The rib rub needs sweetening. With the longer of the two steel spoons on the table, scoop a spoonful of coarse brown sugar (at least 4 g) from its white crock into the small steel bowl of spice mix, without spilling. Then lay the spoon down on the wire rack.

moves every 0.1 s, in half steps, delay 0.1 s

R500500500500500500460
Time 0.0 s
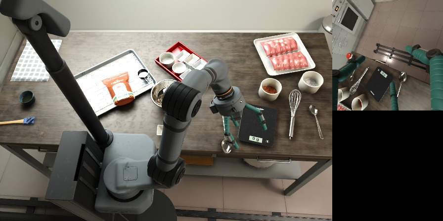C559 R562744364544580460440493420128e501658350

R498504502500498500460
R496512506498494500460
R495526514496486500460
R491542526494478498460
R487556531492472498460
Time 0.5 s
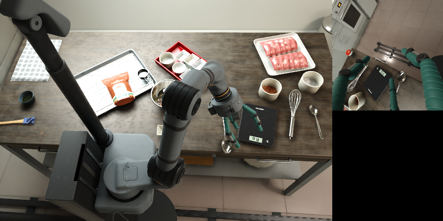C559 R560750367548579462448491415097e500659353

R484562537492468496460
R484566537492466496460
R484566537490466496460
R484566537488466497460
R484566539488466497461
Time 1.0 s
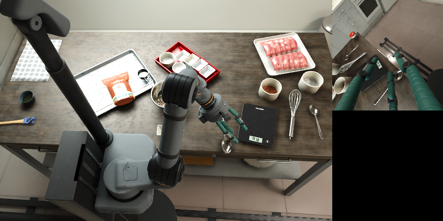C559 R557766376561574470473484405056e500664363

R484566539488466497500
R484566537486468495500
R484566539486468495500
R484566541486468493500
R484564539486468493500
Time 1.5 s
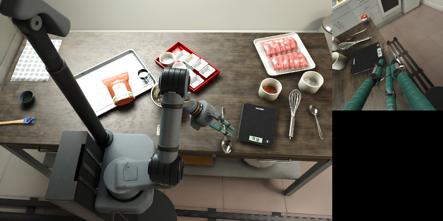C559 R552785387572567481502471404022e496678380

R482564539484470493500
R484560537484472493500
R485556535486474493500
R489542526490480492500
R493526516492486494500
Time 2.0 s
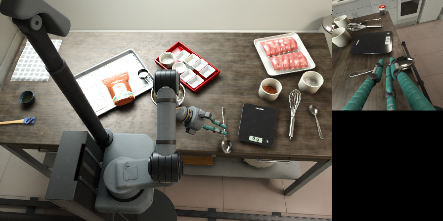C559 R548801397580559492523456413022e488698395

R494514508
hold
hold
hold
hold
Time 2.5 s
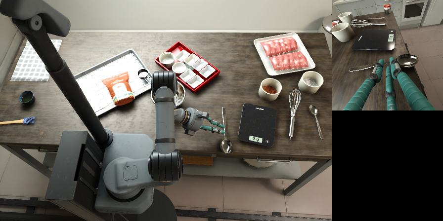C559 R547804399582557494526453416022e486703398

R510518504
R520532505
R526530503
R526518499500498500500
R524510497
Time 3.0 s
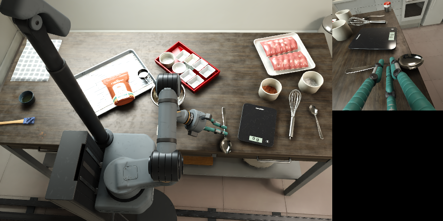C559 R551809399582557493526453416022e489708399

R520508499500498500478
R512506499
R510506500
hold
hold
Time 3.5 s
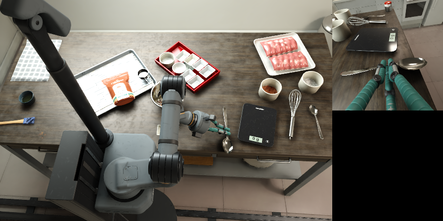C559 R555811399582557494527453416008e494710398

R498500500
hold
R500498500
R502492504504502498500
R506482508510502496500
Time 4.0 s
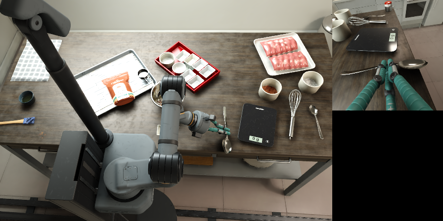C559 R555810399582557494527453416006e494710398

R510468512520504493500
R517454513528504489500
R521446515531504487500
R521446519533504487500
R527450531534502489500
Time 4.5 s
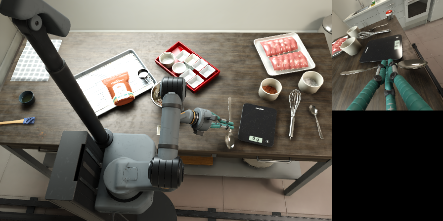C559 R559799403587550503520472406006e494705393

R538454544530500491500
R549460562528500493500
R557464576526498493500
R559466582524496495500
R562468583524496495500
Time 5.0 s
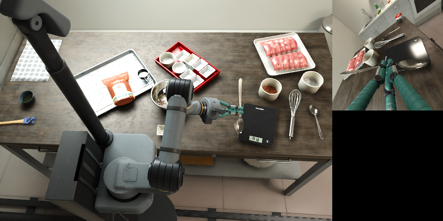C559 R572788418590541515518496402006e500702388

R562468583526496497500
R561470581526494497500
R563470581526492497500
R563470579526494499500
R563470577524494501500
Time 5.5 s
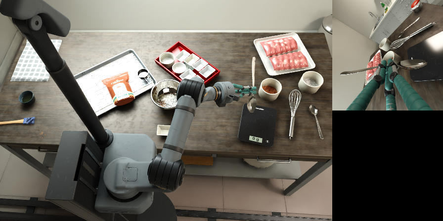C559 R590779440590533527522519404006e509706389

R563472579524492501500
R563474577526492499500
R563474575526492501500
R563476573526492503500
R559478568524492503500
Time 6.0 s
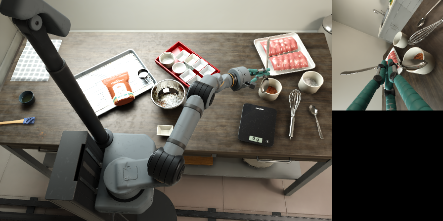C559 R608772461589526538526541413006e519715392

R542486550516494501500
R525492531510496502500
R509496516506496500500
hold
hold
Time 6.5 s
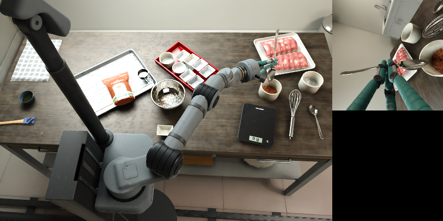C559 R616769470587522545529551419006e524723395

hold
R500500502
hold
R500504498502500502500
R502514494506502502500
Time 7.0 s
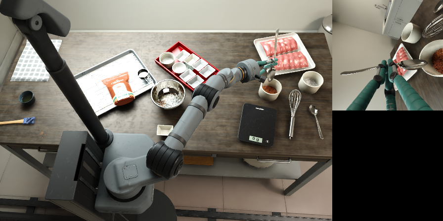C559 R616769470587522545529551419006e524724395

R504530490510504502500
R505546484518504503500
R505556480520502505500
R507558480518502503500
R505552486512502501500
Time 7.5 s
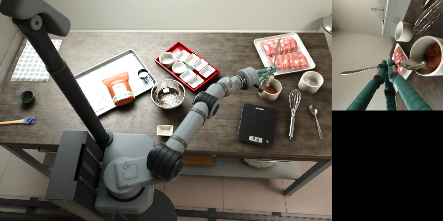C559 R618780466587519545524563426006e524734392

R500544494
R498532498492498496500
R498520498480496491500
R498516500471494487500
R498514500469492485500
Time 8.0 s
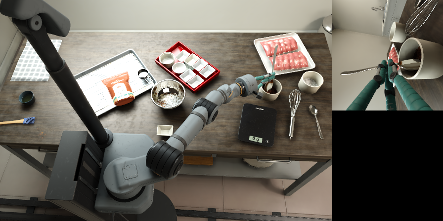C559 R618789465587518545528557423006e524744391

R496514500467492485500
R496516498467494485500
R496514498467494485500
R496512500467492485500
R492506506467492485500
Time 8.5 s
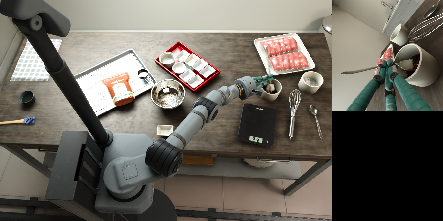C559 R617793465587520546540526412006e524744393

R490500510467492483500
R487500515467492483500
R485502517467494485500
R485502517467494485500
R483504519467492483500
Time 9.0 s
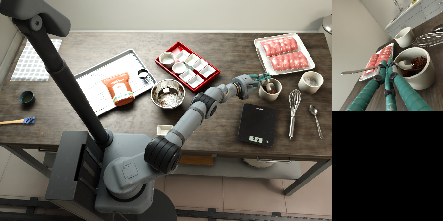C559 R613794469586521546548491413006e523742396

R483500521467492483500
R483496519467492483500
R485488515467492483500
R486482511467494483500
R488470508471494481500
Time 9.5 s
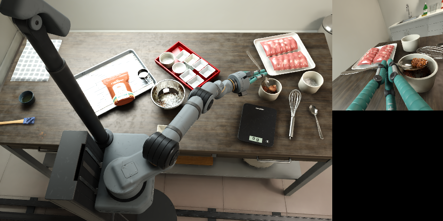C559 R609793473586522546551457425006e520739402

R488460507473494479500
R492454504477494477500
R494456504481496479500
R496466502487498485500
R498478504492498488500
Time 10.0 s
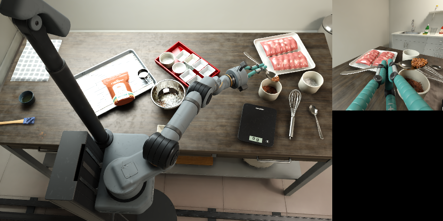C559 R607782475588516545543433440006e519732404

R500486500
R500494500498500498500
hold
hold
hold
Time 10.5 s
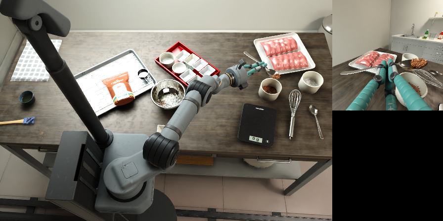C559 R606780475588514546541429442006e518730404

hold
hold
B499500500
B493500500
B484500500
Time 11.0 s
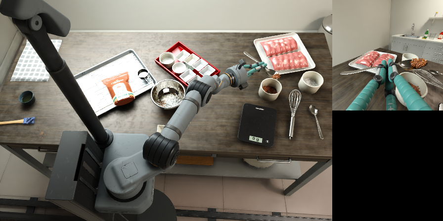C559 R606780475588514546541430442006e518730404

B474500500
B465501500
B458501500
B451500500
B444500500
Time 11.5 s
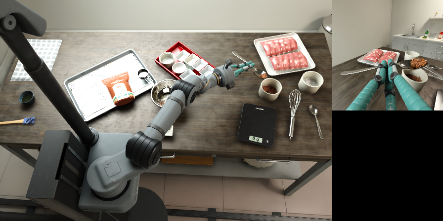C559 R589780477588514546541430442006e503730406

B439501500
B436501500
B433501500
B432501500
B432500500
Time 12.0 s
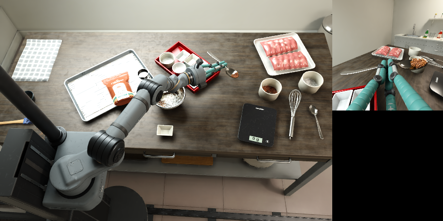C559 R554780480588514545541430442006e469730408

R500498498 B433501500
B435501500
B439500501
B445501501
B451501500
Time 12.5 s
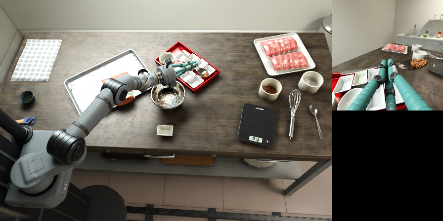C559 R518780483588514546541429442006e433730411

B458500500
B466500500
B474501500
B483501500
B492500500
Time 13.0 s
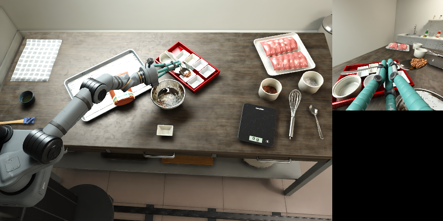C559 R498779484588514546541429442006e412730413

hold
hold
hold
hold
hold
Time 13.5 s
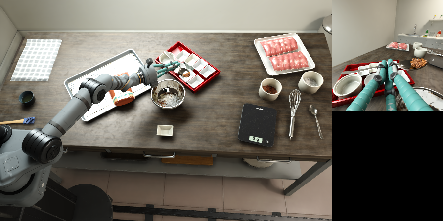C559 R498780484588514546541430442006e410730413

hold
hold
hold
hold
R494500496502500500500
R486500493504500502500
